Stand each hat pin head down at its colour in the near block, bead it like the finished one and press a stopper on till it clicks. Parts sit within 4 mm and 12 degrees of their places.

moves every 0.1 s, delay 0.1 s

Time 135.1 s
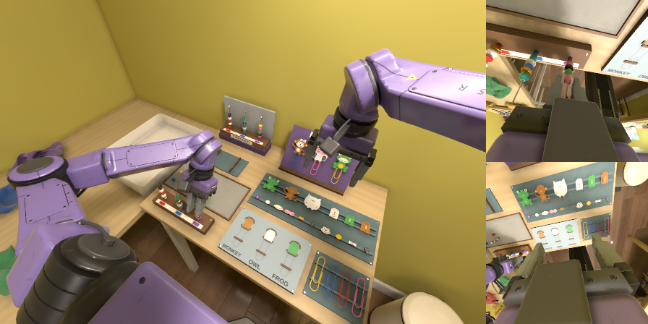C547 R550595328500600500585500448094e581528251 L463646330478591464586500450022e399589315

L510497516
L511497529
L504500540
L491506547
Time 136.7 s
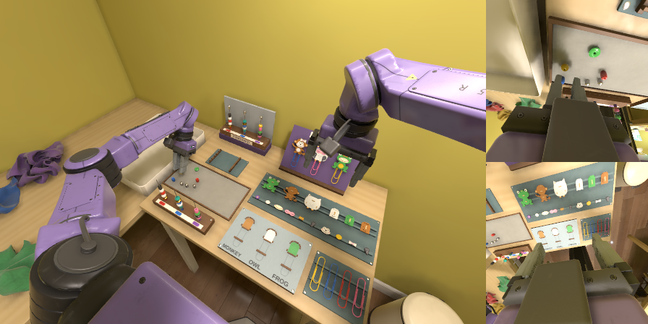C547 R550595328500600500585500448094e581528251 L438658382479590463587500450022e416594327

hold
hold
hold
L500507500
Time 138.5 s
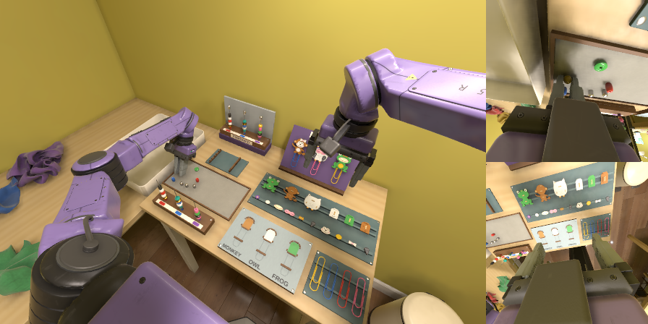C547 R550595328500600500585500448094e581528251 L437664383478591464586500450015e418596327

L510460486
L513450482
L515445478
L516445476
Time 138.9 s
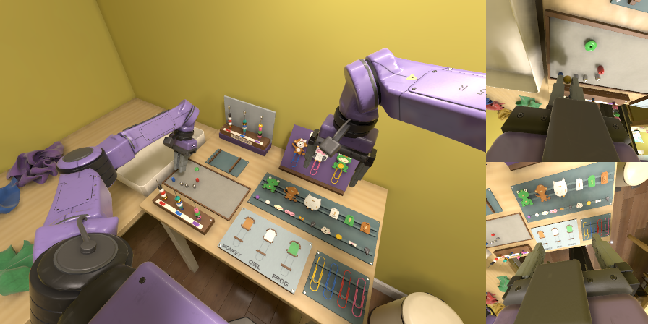C547 R550595328500600500585500448094e581528251 L440653379478591464586501449015e413591325

L519449471
L522456464
L525467456
L526477450
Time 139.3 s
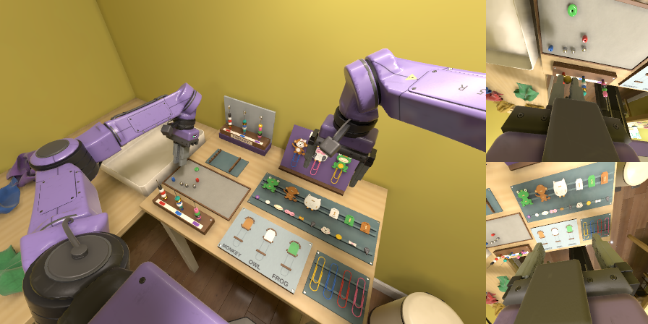C547 R550595328500600500585500448094e581528251 L447634370478591465586501449015e407583323

L527488446
L527496444
L527501444
L526502446
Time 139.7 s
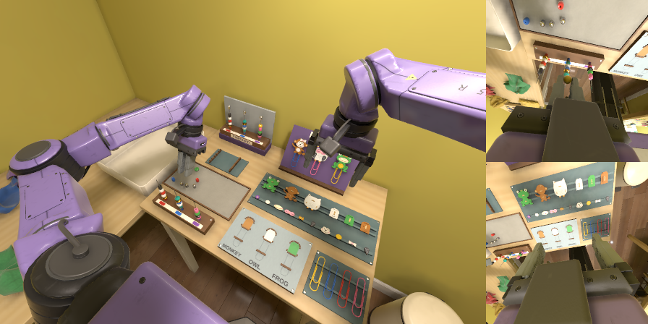C547 R550595328500600500585500448094e581528251 L456628352478591464586501449015e402582319

L522501455
L516501467
L509500482
L504501492
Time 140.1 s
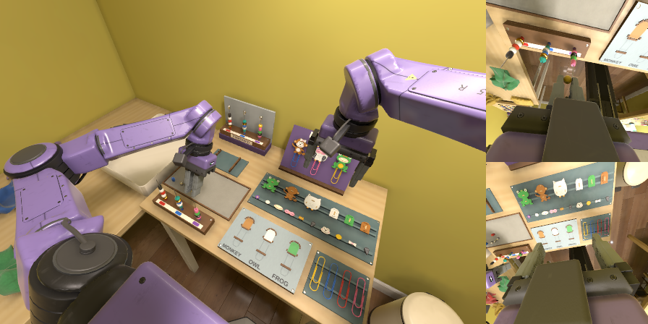C547 R550595328500600500585500448094e581528251 L464629335478591464586501449015e401582318

hold
hold
hold
L498500496
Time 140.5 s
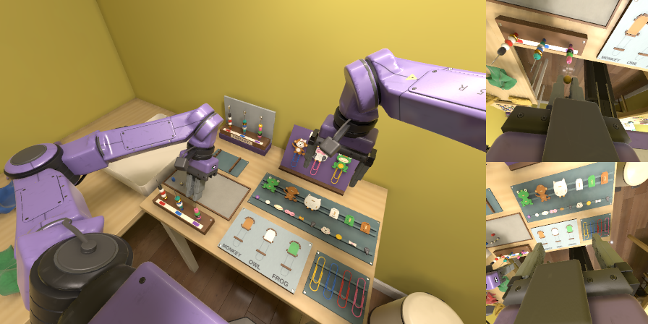C547 R550595328500600500585500448094e581528251 L465629333479591464586500450015e401583318

L496500492
L495501491
L496501492
L498503496
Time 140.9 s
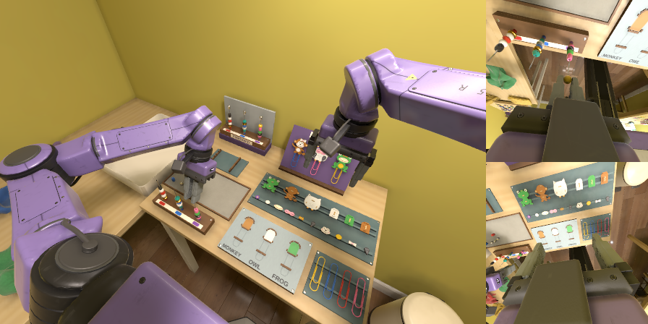C547 R550595328500600500585500448094e581528251 L464629331479591464586500450015e399582316

L499505498
L500508500
L500511500
L500518500
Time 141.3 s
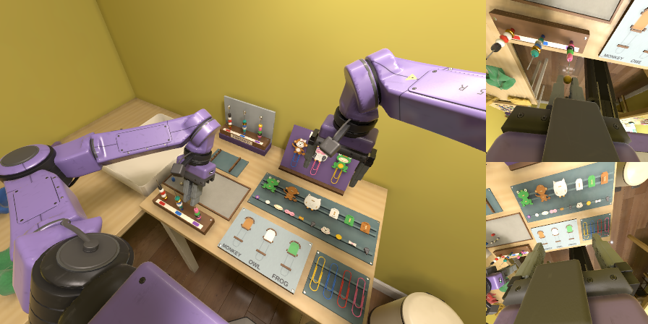C547 R550595328500600500585500448094e581528251 L463631330478591464586500450015e399581316

L500523500
L500525500e500508499
L500522500e501511499
L500515500e501510499
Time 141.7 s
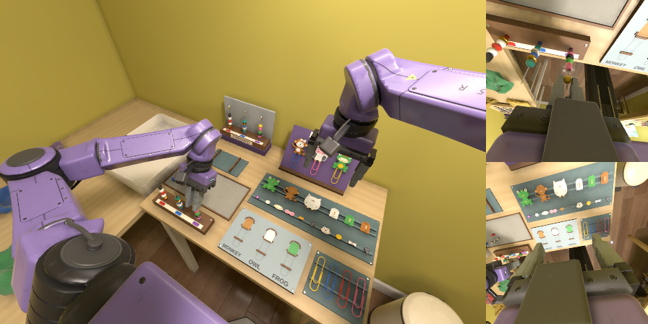C547 R550595328500600500585500448094e581528251 L463639330478591463586500450015e399583316

Le500506499
hold
hold
hold
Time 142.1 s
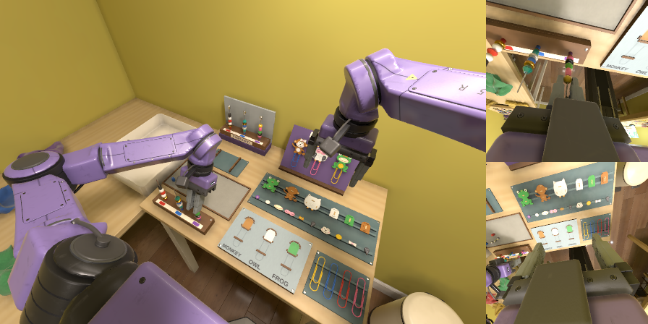C547 R550595328500600500585500448094e581528251 L463642330479591464586500450015e399586316

L500500500500500500510
L500500500500500500506
hold
hold
L504498506
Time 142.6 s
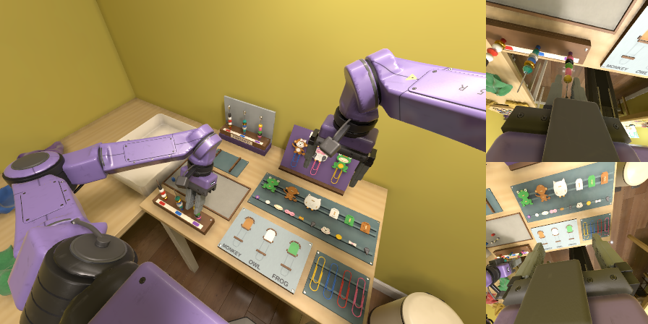C547 R550595328500600500585500448094e581528251 L463642330479591464586500450021e399586315

L511497517
L512499531
L506507542501500499500
L494516549503500498497
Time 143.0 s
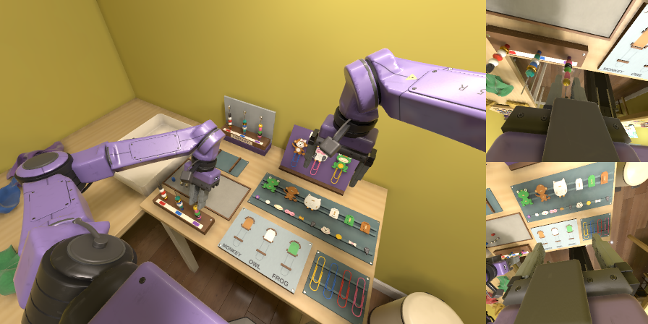C547 R550595328500600500585500448094e581528251 L466641335479591464586500450021e403589319

L483524551504500498500
L476528552505500498500
L474529552505500498500
L476527547504501498500
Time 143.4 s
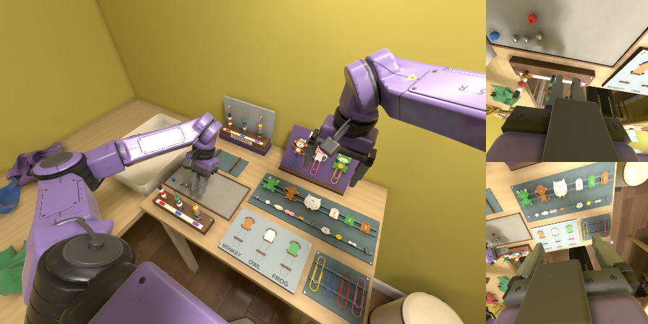C547 R550595328500600500585500448094e581528251 L462648353481592466587500450018e406591321

L481522537503501498500
L487514524
L494507512502500499500
L498502504502500500500
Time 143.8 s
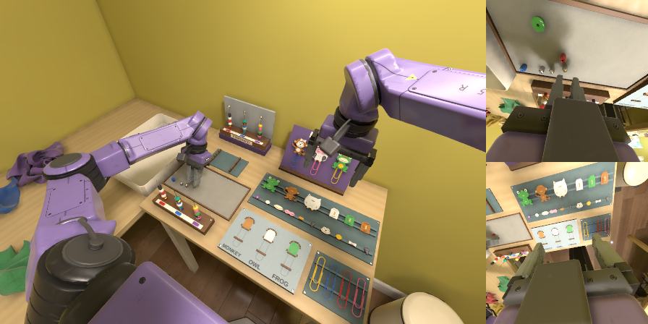C547 R550595328500600500585500448094e581528251 L454657367483593469586499450018e408593322

hold
hold
hold
L500507500
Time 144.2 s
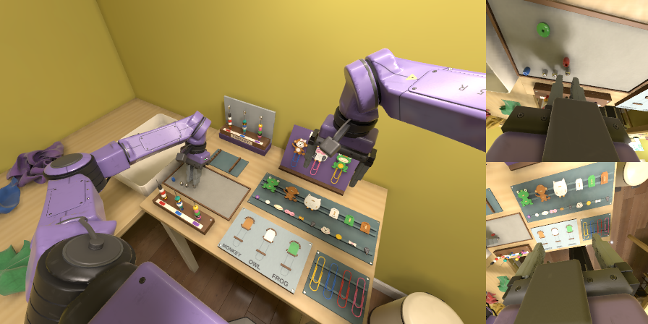C547 R550595328500600500585500448094e581528251 L454657368483594471586500450018e408593322

L500513500
L500517499
L500515500
L500510500
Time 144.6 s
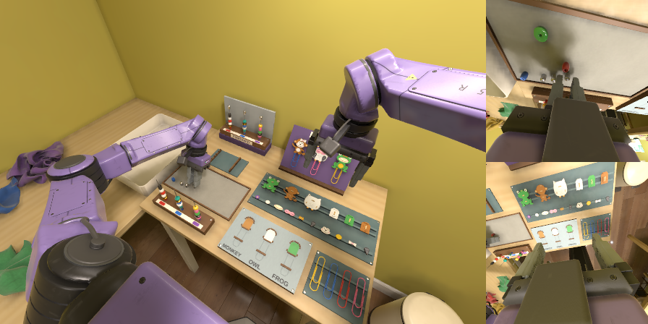C547 R550595328500600500585500448094e581528251 L454661368483594470586500450018e409594322

hold
hold
hold
L500499499500500500482
hold
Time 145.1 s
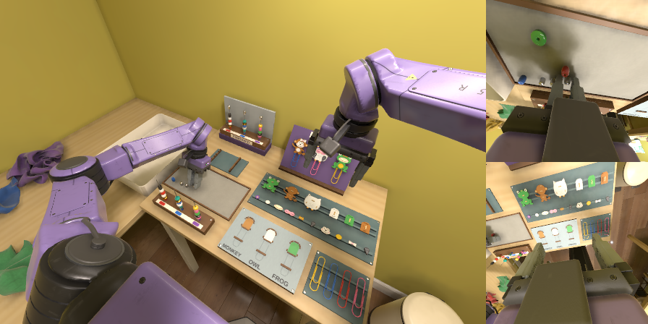C547 R550595328500600500585500448094e581528251 L454663368483594471586500450018e409595322

hold
hold
L501493498
L503481495
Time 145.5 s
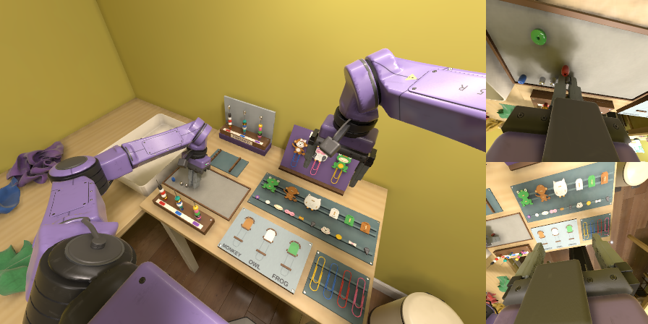C547 R550595328500600500585500448094e581528251 L454663368483594470586500450010e409595322

L504464491
L505450487
L506442483
L508440479
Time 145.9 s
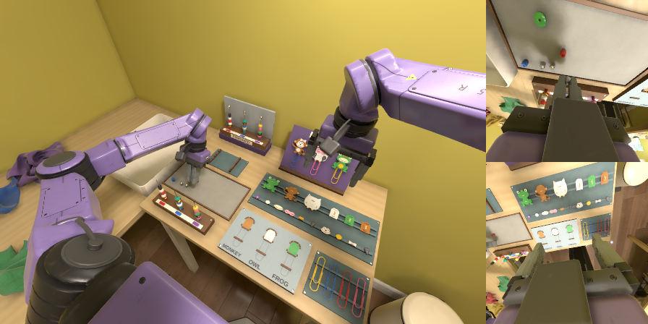C547 R550595328500600500585500448094e581528251 L455650365483594471586500449010e407591321

L510445472
L514453462
L517466453
L519480446
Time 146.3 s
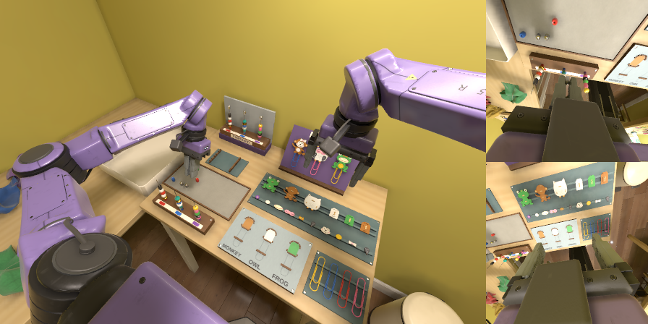C547 R550595328500600500585500448094e581528251 L459631354483594471586500449010e403584319

L518491448
L515498457
L510500471
L505501486
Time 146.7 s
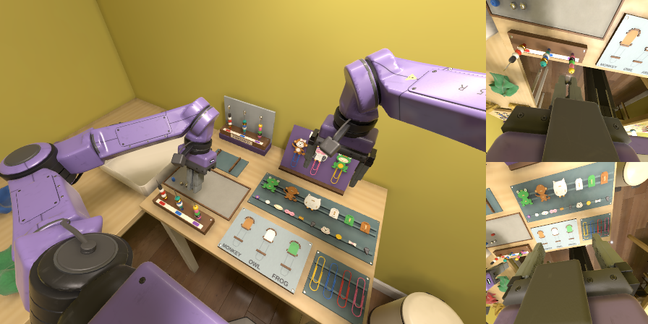C547 R550595328500600500585500448094e581528251 L465628337482594471586501449010e400581317

hold
hold
hold
hold
L498500496
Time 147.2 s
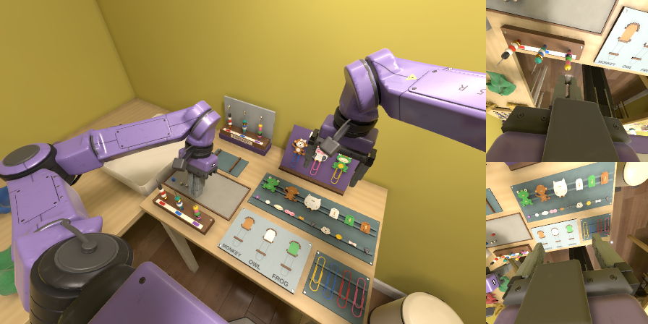C547 R550595328500600500585500448094e581528251 L466628335483594470586500450010e399581317

L496501492
L495501491
L496502492
L498503496
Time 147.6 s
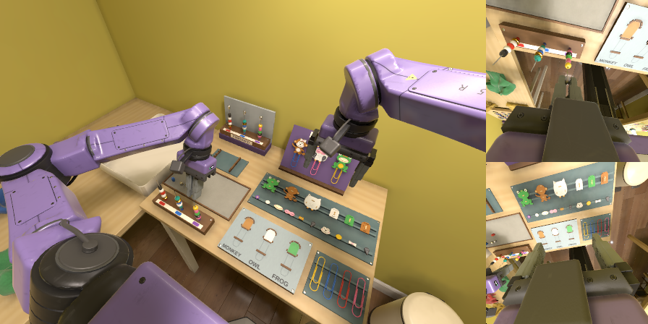C547 R550595328500600500585500448094e581528251 L465628333483594471586500450010e398580315

L499505498
L500508500
L500510500e501506499
L500511500e500508499
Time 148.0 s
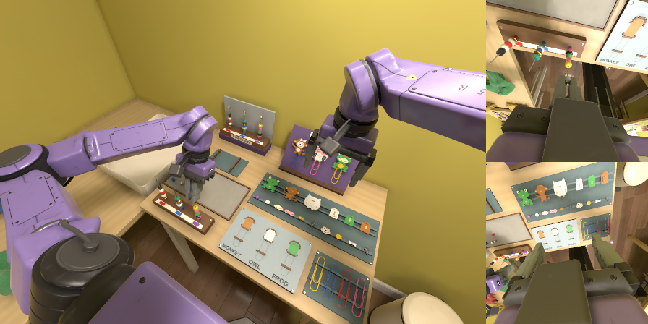C547 R550595328500600500585500448094e581528251 L464630332483594470586500449010e397580314

L500510500e500509499
L500510500e500507499
L500512500e501509499
L500513501
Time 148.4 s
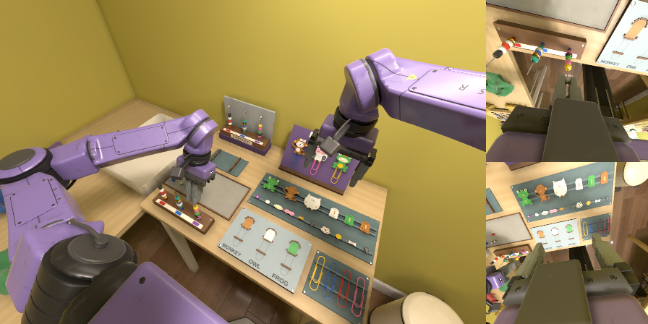C547 R550595328500600500585500448094e581528251 L464632333483594470586500450010e397583315

hold
hold
hold
L499507502
L499503502
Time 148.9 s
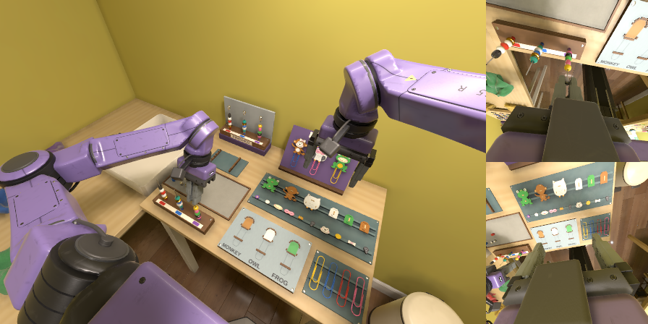C547 R550595328500600500585500448094e581528252 L464633333483594470587500450010e397584315

L499499502
L499495501
hold
L500495499
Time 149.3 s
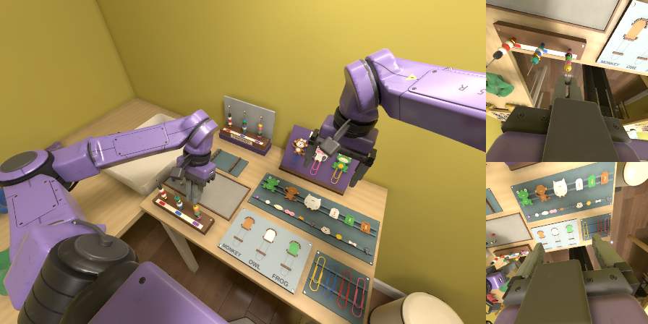C547 R550595328500600500585500448094e581528251 L465632332483594470586500450010e398584314

hold
L500499500
hold
L500501500
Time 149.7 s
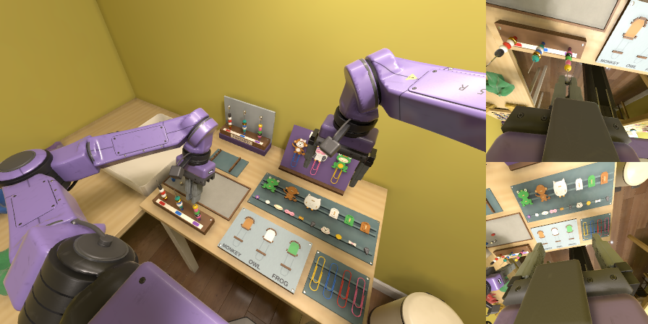C547 R550595328500600500585500448094e581528251 L464631332483594471586500450010e397583314

L500503500
L500505500e499497500
L500505500
L500503500500500500510
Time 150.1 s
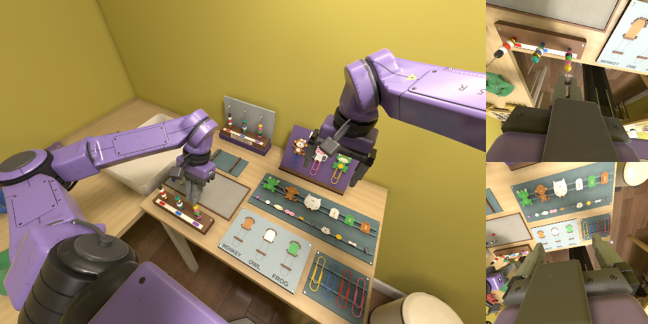C547 R550595328500600500585500448094e581528251 L464632332483594470586500450010e397583314

L500501500500500500508
hold
hold
L501499501
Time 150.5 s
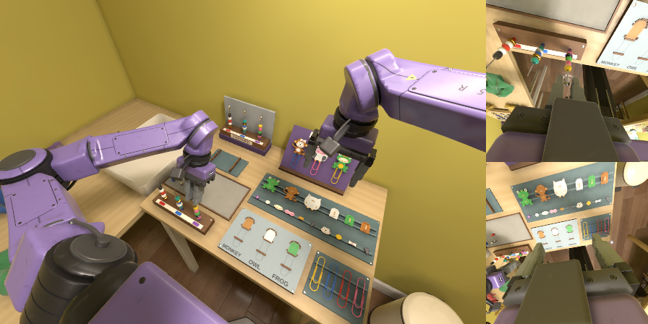C547 R550595328500600500585500448094e581528251 L464633332483594470586500450018e397583314

L507496511
L512494522500502500500e515507515
L507499528501509499500
L498508527501516498500
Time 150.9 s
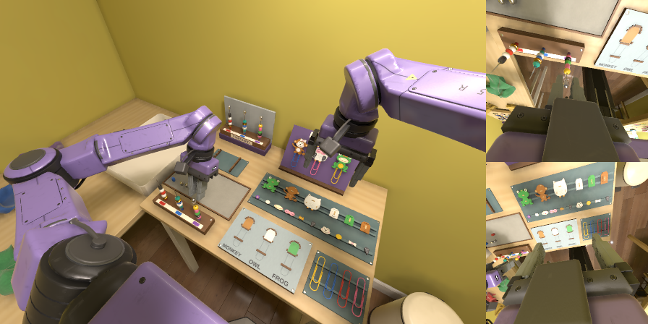C547 R550595328500600500585500448094e581528251 L467631337483594471586500449018e400584317

L489515522501521498500
L485517520501523498500
L484517520502523497500
L485518520502523497500
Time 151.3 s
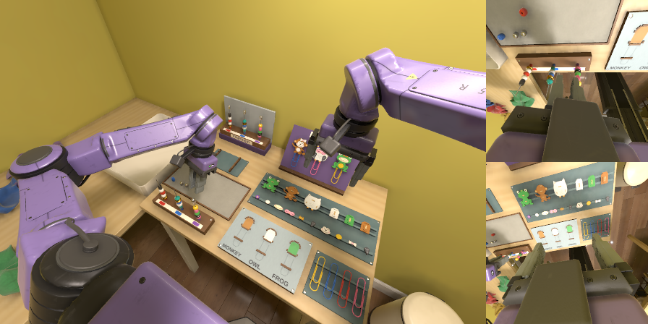C547 R550595328500600500585500448094e581528251 L463636345478595476570498429018e402584318

L486518520502523497500
L486518520502524498500
L485517520502523498500
L485517520501523498500
